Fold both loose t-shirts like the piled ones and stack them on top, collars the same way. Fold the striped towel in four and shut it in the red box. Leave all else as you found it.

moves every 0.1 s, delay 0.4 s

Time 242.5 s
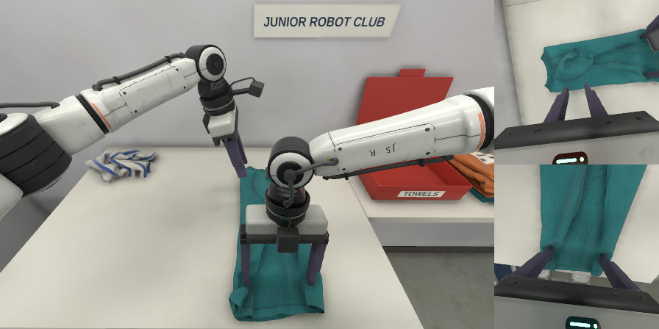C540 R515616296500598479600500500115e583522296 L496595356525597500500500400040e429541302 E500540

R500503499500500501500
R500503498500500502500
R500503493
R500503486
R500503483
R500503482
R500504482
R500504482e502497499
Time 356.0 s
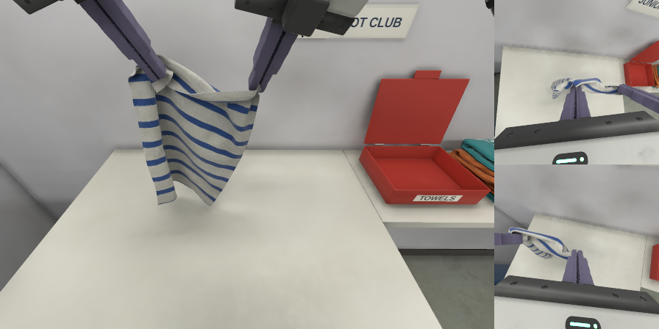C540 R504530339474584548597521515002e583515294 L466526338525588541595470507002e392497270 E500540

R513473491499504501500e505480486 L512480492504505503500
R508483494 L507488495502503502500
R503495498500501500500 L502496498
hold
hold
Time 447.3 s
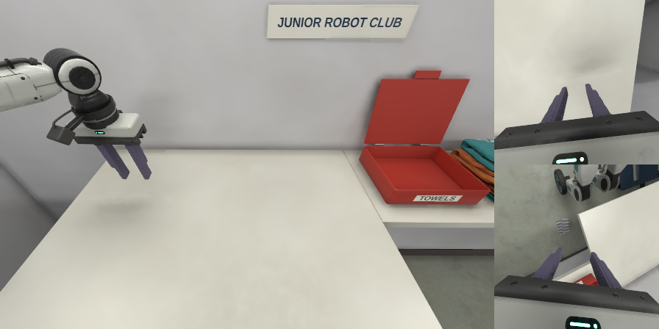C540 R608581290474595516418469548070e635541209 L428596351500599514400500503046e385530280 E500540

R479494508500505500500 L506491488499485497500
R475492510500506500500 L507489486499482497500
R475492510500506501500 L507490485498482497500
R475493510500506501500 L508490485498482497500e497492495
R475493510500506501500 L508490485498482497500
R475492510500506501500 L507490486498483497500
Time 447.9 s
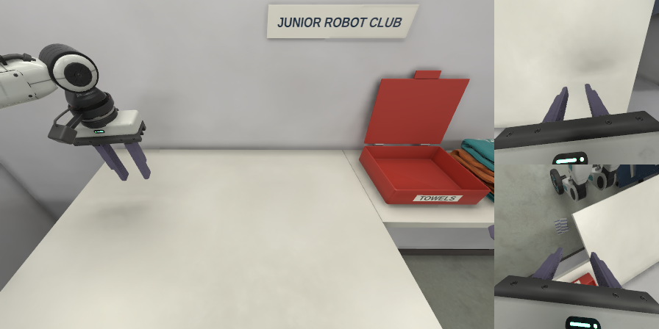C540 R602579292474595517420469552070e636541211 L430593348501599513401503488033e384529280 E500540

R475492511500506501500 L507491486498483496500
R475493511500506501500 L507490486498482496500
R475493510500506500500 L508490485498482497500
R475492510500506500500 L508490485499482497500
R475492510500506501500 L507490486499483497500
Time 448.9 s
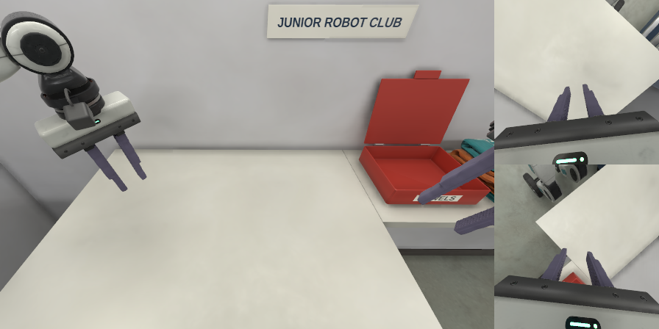C540 R574570304477595522435469570050e636536236 L438582332506599510432511428032e381524274 E500540

R477493509500505500500 L507491487498483497500
R486495505500503501500 L503494492499490498500
R496498502500501501500 L501498497499497499500
hold
R500501500
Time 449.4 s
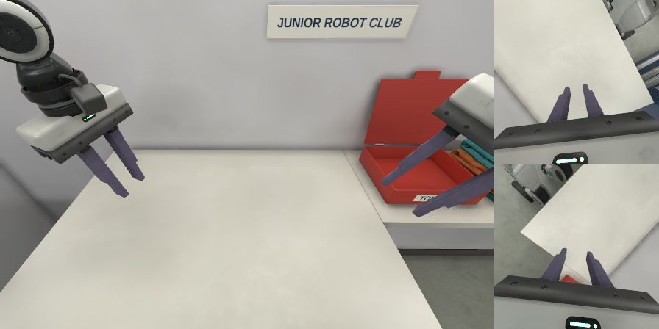C540 R560567309480595523444469577050e631531251 L442577324508599509461512409032e379522271 E500540

hold
B500500497
B499500491
B498500483
B497500476
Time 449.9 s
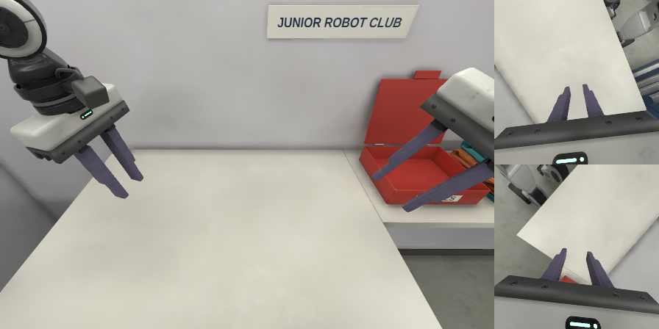C540 R558566310479595524446469578050e630530255 L443576323509599508466511407032e379521271 E500540

L501500500 B496500470
B495500464
B494500458
R501500499 B493500453
L501499500 B493501447
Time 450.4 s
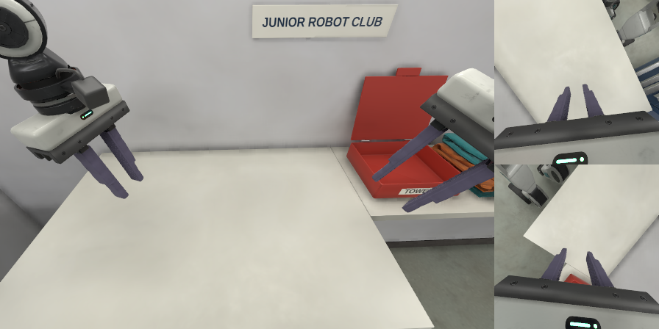C540 R558566310479595524446469578050e629530256 L443576323509599508466511407032e378521270 E500540

B493501442
L500500501 B492500437
B491500433
B491501429
B490501426
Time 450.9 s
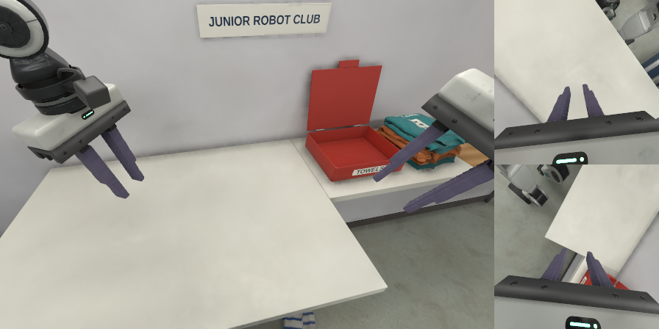C540 R558566310479595524446468578050e629530258 L443576323509599508466511407032e378521269 E500540

R500500500 L500500500 B490501424
B490501421
B489501419
B489500418
B489500418
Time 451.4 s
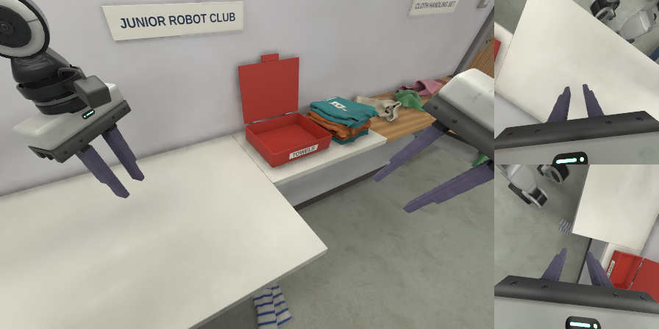C540 R558566310479595524446468578050e629530259 L443576323509599508466511407032e377521268 E500540

B489501418
B489501418
L500500500501500500500 B490501419
B490501420
L500500500 B490501423
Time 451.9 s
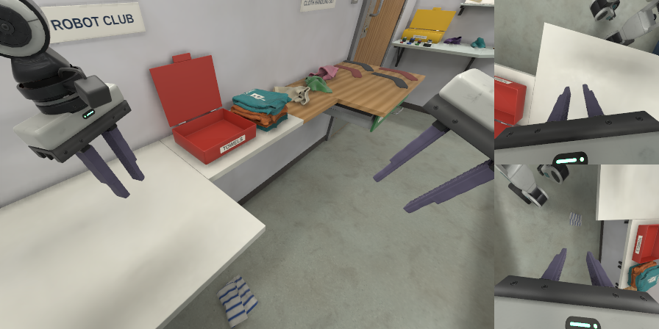C540 R558566310479595524446468578050e628530259 L443576323509599508466511407032e377521268 E500540

B490501426
B491501429
B491500432
B492500437
B492500441
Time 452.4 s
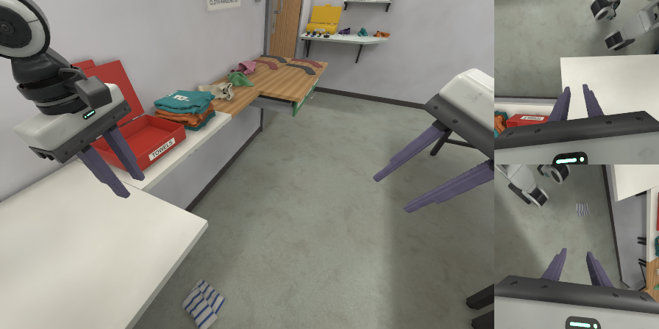C540 R558566310479595524446468578050e630530254 L443576323509599509466511407032e379521271 E500540

L499500500 B493501446
B494501452
B495500458
R499500501 B495500463
L500500500 B496500469
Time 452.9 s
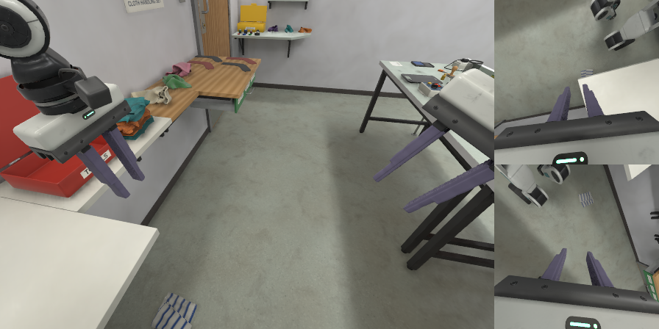C540 R558566310479595524446468578050e629530257 L443576323509599509466511407032e378521269 E500540

B497500476
L499500500 B498500483
L499500499 B498500489
R499500500 L499500499 B500500496
B504500500
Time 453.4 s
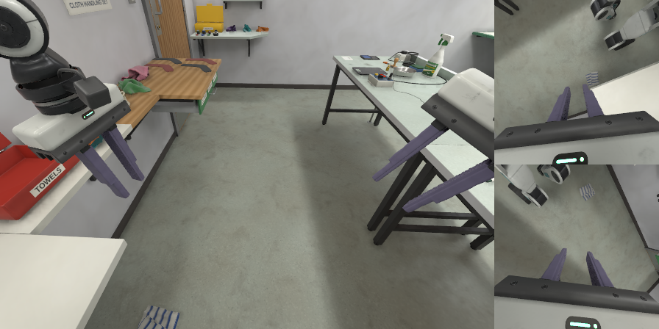C540 R558566310479595524446468578050e629530256 L443576323509599509466511407032e378521270 E500540

B511500500
B519500500
B527500500
R500500501 B535500500
B542500500
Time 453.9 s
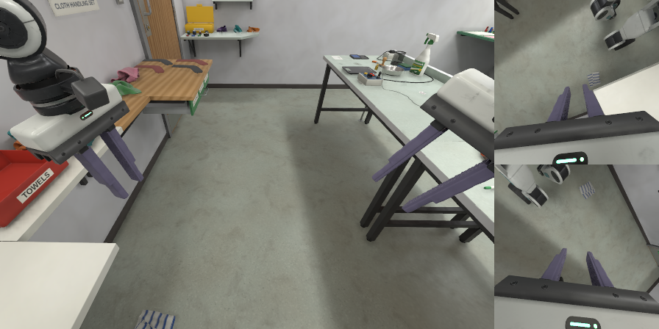C540 R558566310479595524446468578050e630530255 L443576323509599509466512407032e379521271 E500540

B548500500
B553500500
B558500500
B562500500
B565500500
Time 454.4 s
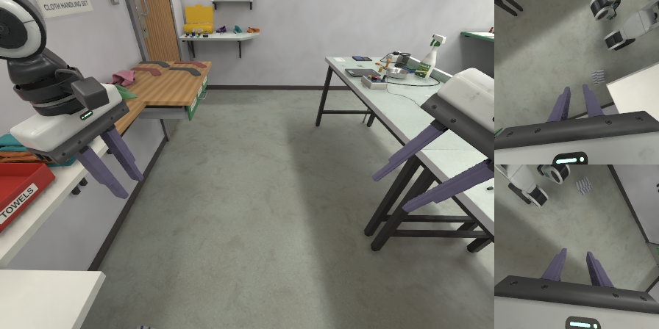C540 R558566310479595524446468578050e630530252 L443576323509599509466512407032e379521268 E500540

B567500500
B569500500
B570500500
B569500500
B567500500
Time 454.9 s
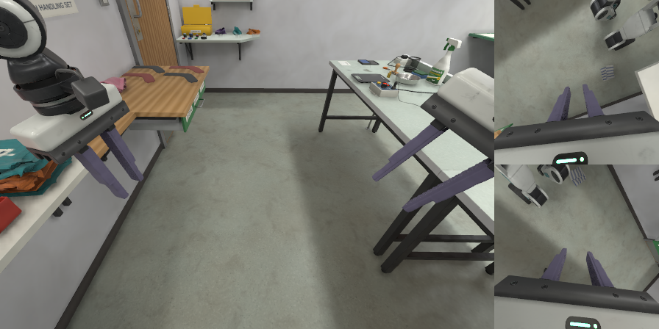C540 R558566310479595524446468578050e630530251 L443576323509599509466512407032e379521267 E500540

B565500500
L500500500 B562500500
B559500500
B554500500
B548500500
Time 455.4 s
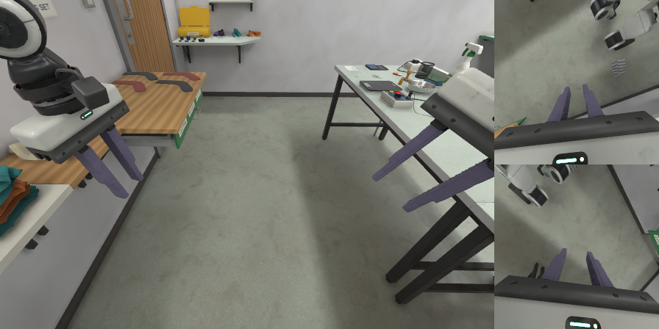C540 R558566310479595524446469578050e630530255 L443576323509599509466511407032e379521271 E500540

B541500500
B535500500
B528500500
B520500500
B512500500
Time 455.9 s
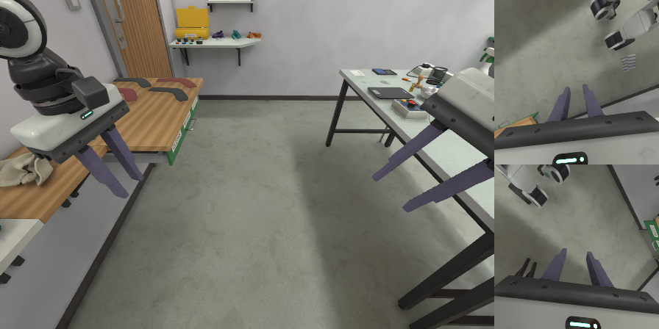C540 R558566310479595524446469578050e630530254 L443576323509599509466511407032e379521270 E500540

B505500500
hold
hold
L496520500501499501500
L493541500502497502500
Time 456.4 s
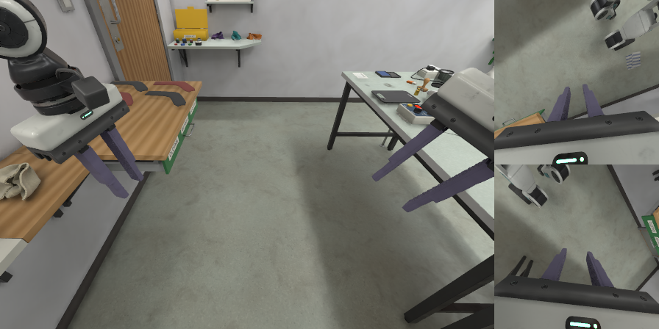C540 R558566310479595524446469578050e630530255 L443576323509599509466511407032e379521271 E500540

L492549499502496502500
L492547499502497502500
L492546500502497502500e495515497
L492546500502497502500e495514497
L492547499502497502500e496515498
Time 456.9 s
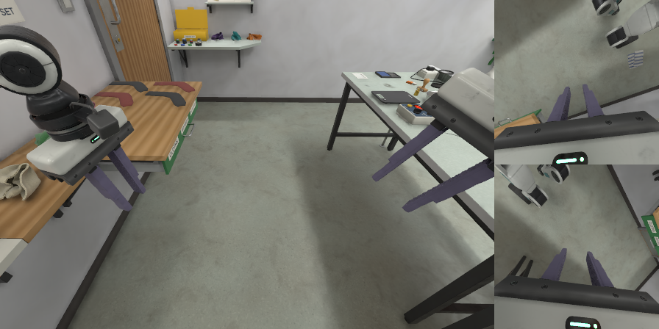C540 R558566310479595524446468578050e630530255 L441590322506599511469513406032e376527270 E500540

L492547499503497502500e498515499
L492547500503497502500e500515501
L492546499502497501500
L494543496502497501500
L495541492501498500500
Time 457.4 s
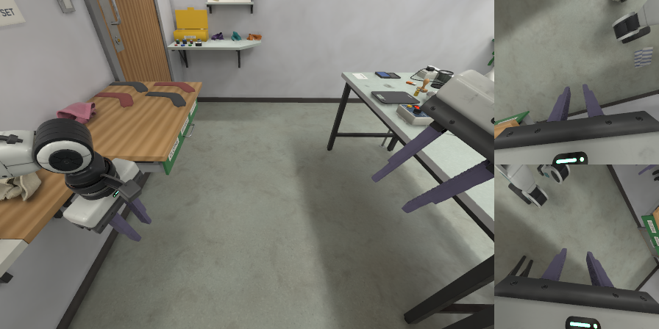C540 R558566310479595524446468578050e630530255 L437614322502599515474515405032e375534269 E500540

L496541491501498500500
L496541491501498500500
L497540490501498499500
L497540490501498499500e504514502
L497541491
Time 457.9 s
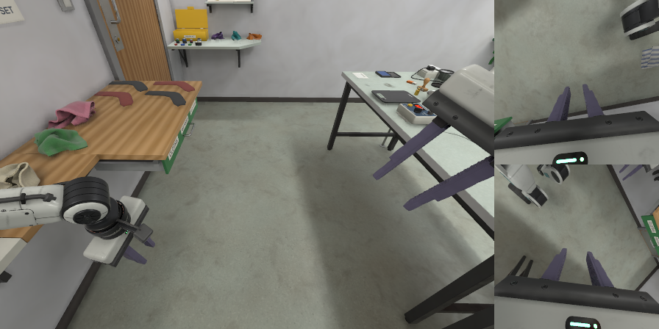C540 R558565310479595524446468578050e629529255 L433638320500598518478517404032e375542269 E500540

L497541491501498500500
L496541490501498500500
L496540490501498499500
L496540490501498499500
L496540490
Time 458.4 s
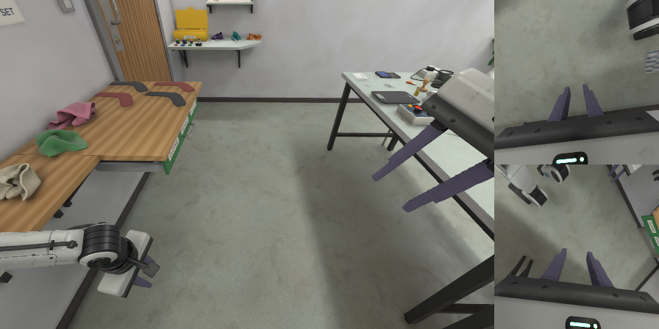C540 R558566310479595524446468578050e630530255 L431662315500598519481519404032e377552270 E500540

L496537485501499500500
L496534480
L495533478500499500500
L495533478500499500500e506519494
L495533477500499500500e506519493
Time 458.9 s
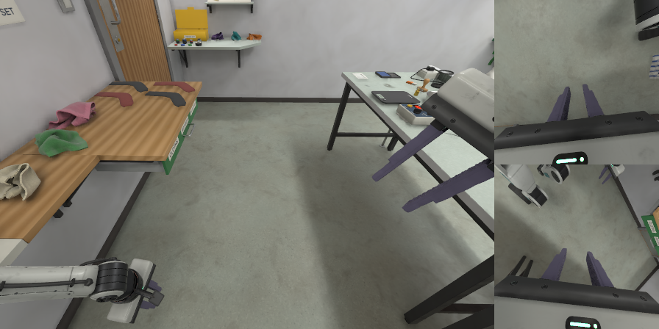C540 R558566310479595524446468578050e630530255 L429684309500598520485520403032e381565270 E500540

L495533477500499500500e506521490
L495533478e507521489
L495533478500499499500e508521488
L495533477e509522487
L494532476500499500500e510522486
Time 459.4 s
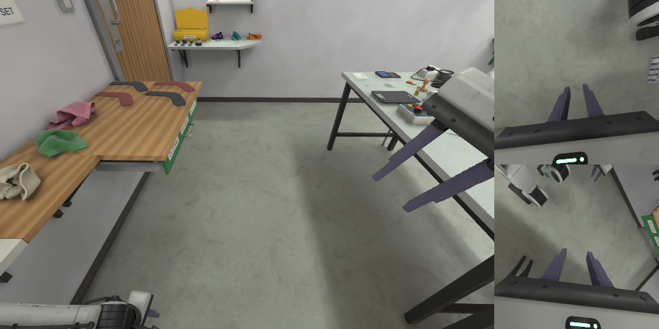C540 R558566310479595524446468578050e630530255 L426703296499598521487520403032e384576266 E500540

L495526473499499501500
L494521468498499502500
L494518467497500502500
L493518466496500502500
L494518466496500501500
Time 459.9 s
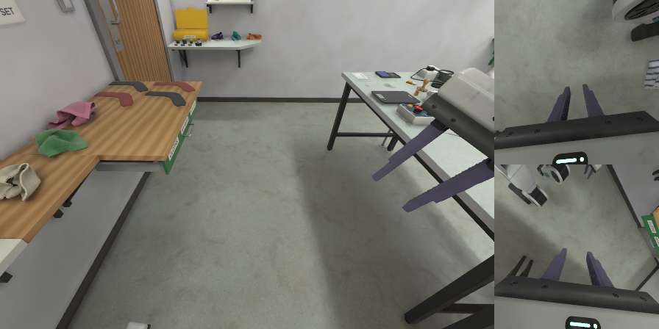C540 R558566310479595524446468578050e630530255 L423721283500598520488520403032e389588260 E500540

L495518466497500501500
L494518467497500502500
L494516469497500502500
L497509481
L499503493
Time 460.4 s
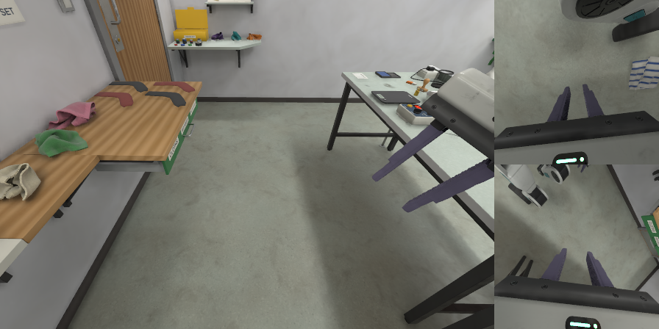C540 R558566310479595524446468578050e630530255 L420732263496599514488513402032e392597250 E500540

hold
hold
L500500501
hold
R500501500 L500501500
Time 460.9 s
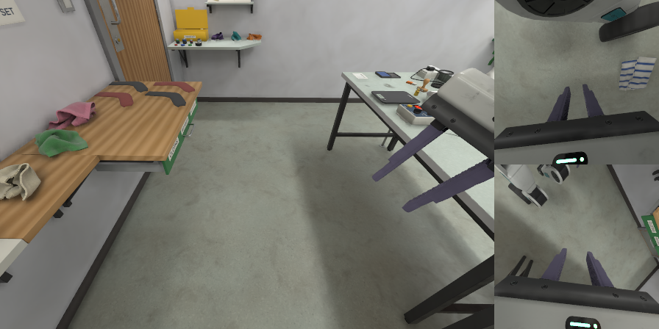C540 R558566310479595524446468578050e630530255 L418737254495599511488510401032e394600246 E500540

R500504500e500504500 L500504500e501503505
R500509500e500509500 L500509500e500508505
R500513500e500514500 L500513501e499513502
R500517500e500518501 L499517499e499517500
R500521500e500521500 L500520500e500520500
R500524500e500522499 L500524499e503523499
R500525500e501522499 L500525500e504523499
R500523500e500521499 L500523500e503522499
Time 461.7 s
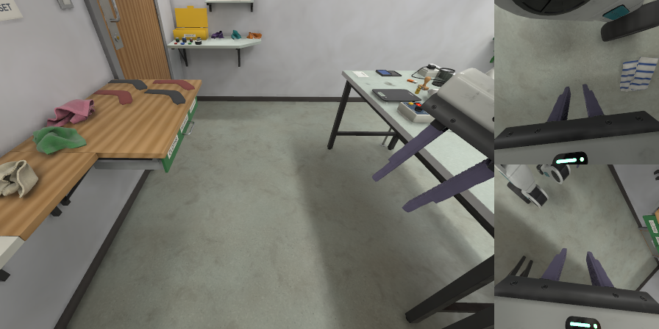C540 R558566310479595524446468578050e630530255 L418737254495599511488510401032e395600247 E500540

R500521500e500520500 L500521500e501521499
R500520500e500520500 L500520500e500520500
R500519500e500520500 L500519500e499519501
R500520500e500520500 L500519500e499520500
R500519500e500520500 L500519500e499519500
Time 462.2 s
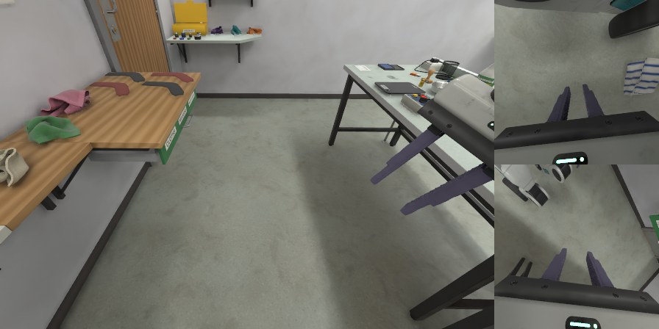C540 R558568310479595524446468578050e630532254 L418739254495599511488510401032e396602247 E500540

R500520500e500520500 L500520500e500520500
R500520500e500520500 L500520501e500520500
R500520500e500520500 L500521500e500520500
R500519500e500520500 L500520500e499520500
R500520500e500521500 L500520500e499520500
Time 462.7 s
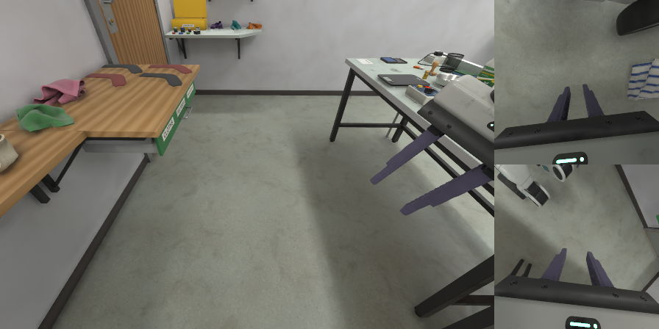C540 R558567310479595524446468578050e630530254 L418739254495599511488510401032e396601247 E500540

R500521500e500521500 L500521500e500520500
R500522500e500521500 L500521500e501521500
R500519500e500520500 L500519500e499519500
R500518500e500519500 L500518500e499519500
R500519500e500519500 L500519500e499519500
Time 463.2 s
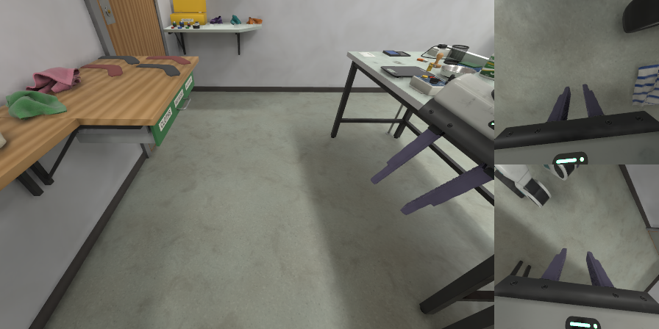C540 R558567310479595524446468578050e630532254 L418739254495599511488510401032e396602247 E500540

R500520500e500520500 L500520500e500520500
R500520500e500520500 L500520500e500520500
R500520500e500520500 L500520500e500520500
R500520500e500520500 L500520500e500520500
R500520500e500520500 L500520500e500520500
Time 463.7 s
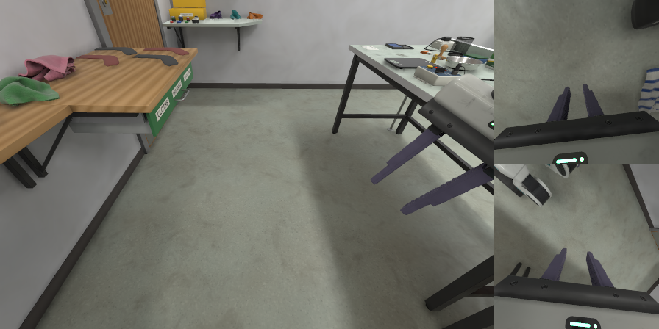C540 R558567310479595524446468578050e630530254 L418739254495599511488510401032e396601247 E500540

R500517500e499519501 L500517500e497518501
R500513500e499517502 L500513500e494515502
R500508500e499511501 L499508500e496509501
R500504500 L500504499e499504500
Le501501500
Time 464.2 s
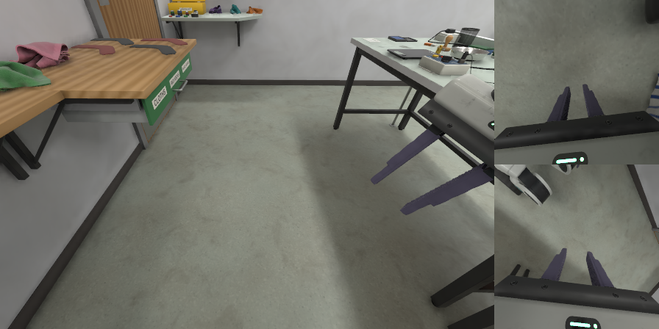C540 R558567310479595524446468578050e630531254 L418738254495599511488510401032e395602247 E500540

hold
hold
hold
L496499489499500500500
R500500500 L491497479498499500500
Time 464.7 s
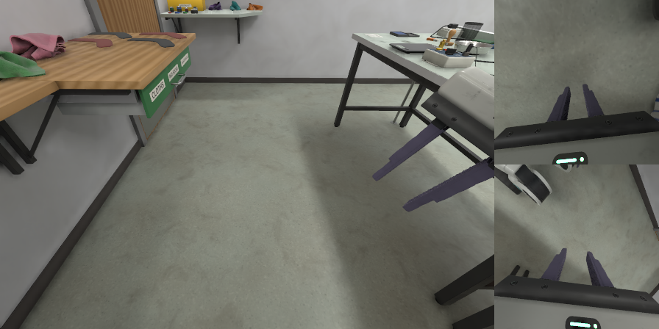C540 R558565310479595524446468578050e630530255 L418737254495599511488510401032e394600247 E500540

L489496475498499500500
L489496475498500500500
L489496474498500500500
L489496476498500500500
L489497475498500500500
L490497474498500500500
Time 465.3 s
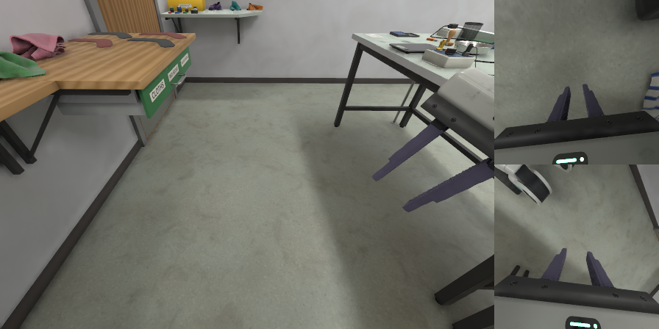C540 R558566310479595524446469578050e630530255 L415735245495600508489508401032e390598243 E500540

L492498472498500500500
L495500471498500500500
L495502470498500501500
L495502470498500501500
L496501471497500501500
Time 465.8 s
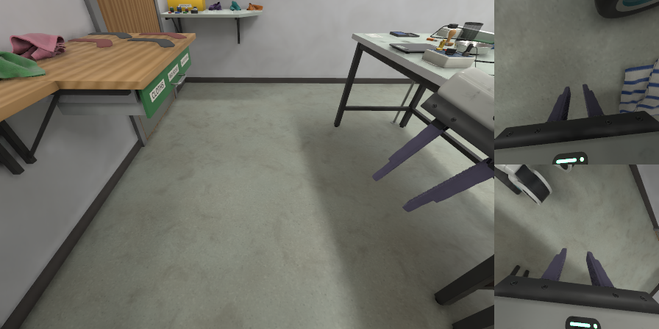C540 R558565310479595524446468578050e630530255 L408733231494600504489504401032e386596236 E500540

L495501471
L498503472
L500503474e506505488
L501504476500500501500
L502504475
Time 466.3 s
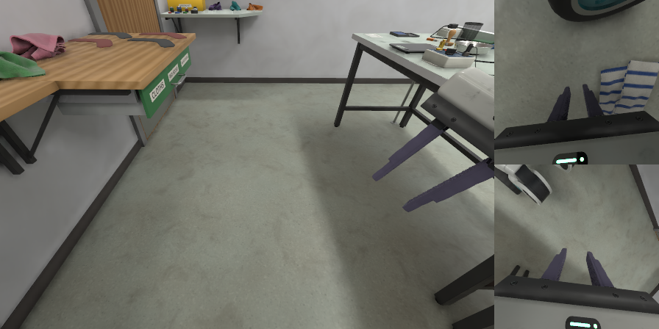C540 R558566310479595524446468578050e630530255 L406734215493600500489499401032e386597228 E500540

L501504475500500501500
L501503477501500501500
L501502486
hold
hold
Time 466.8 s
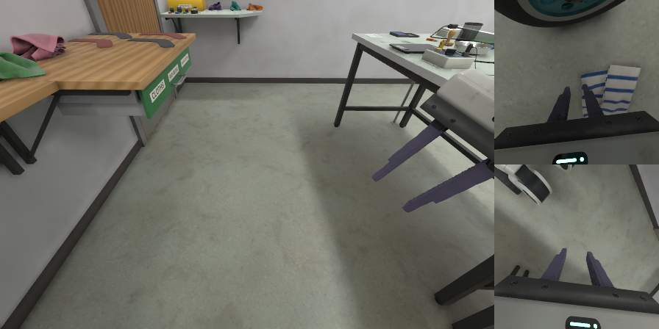C540 R558566310479595524446468578050e630530255 L406736202492600500489499401032e389600222 E500540

hold
hold
hold
L499500501
hold
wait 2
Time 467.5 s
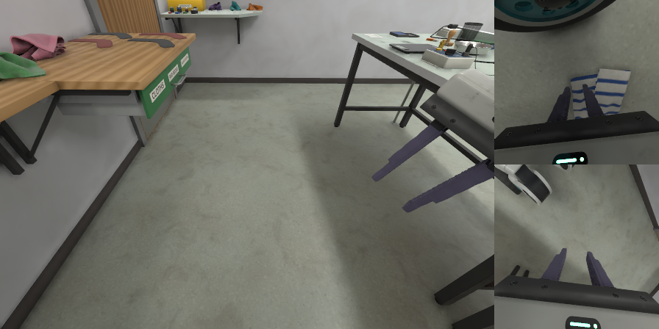C540 R558566310479595524446468578050e630530255 L406737195491600501489500401032e391601217 E500540

L501506501499501499500
L502512502498502498500
L503513503497502498500
L503512503497502498500
L501510501
L501508500
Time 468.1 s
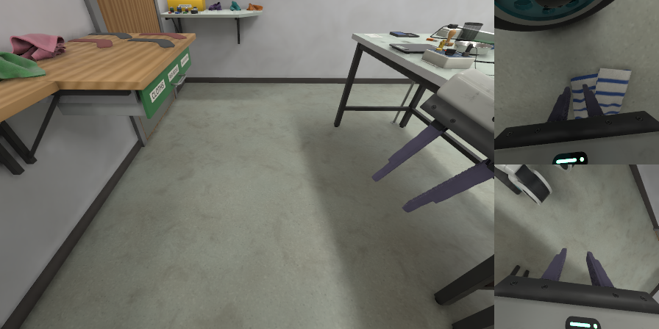C540 R558566310479595524446468578050e630530255 L406738196492600500488499401032e392602218 E500540

L500506499
L500506500
L499505500
L500504500
L500504500
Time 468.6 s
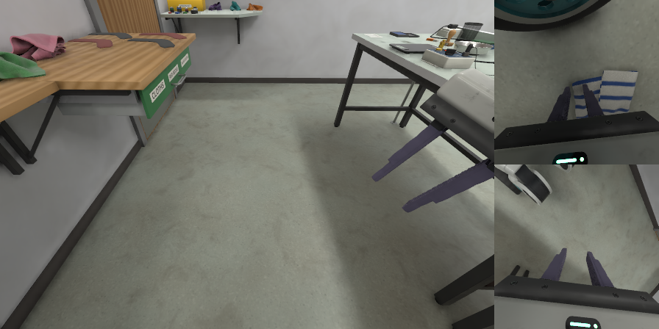C540 R558566310479595524446468578050e630530255 L407744197495600497485496401032e397605218 E500540

L500503500
hold
hold
L501502500
L501503500
